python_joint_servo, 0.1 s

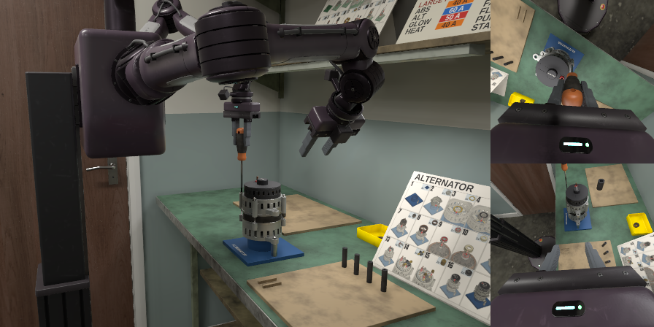R joints 126 82 -119 106 -71 46 34, 426 -276 366, 1 71 -71, 100 -1 0, 50. L joints 142 25 -131 119 -55 33 -158, 414 112 342, 0 0 -100, -42 91 0, 31. Torso joints 889. Base. Camera -93 -1052 494, 40 90 -17, 91 -41 0
right.servo_j([2.191, 1.435, -2.070, 1.857, -1.244, 0.805, 0.601])
right.gripper.move(0.050)
left.servo_j([2.473, 0.440, -2.289, 2.074, -0.964, 0.579, -2.760])
left.gripper.move(0.031)
torso.move(0.889)
base.move(0.000, 0.000, 0.000)

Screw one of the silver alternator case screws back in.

right.servo_j([2.191, 1.433, -2.070, 1.856, -1.243, 0.806, 0.602])
left.servo_j([2.470, 0.440, -2.290, 2.074, -0.965, 0.573, -2.748])
left.gripper.move(0.023)
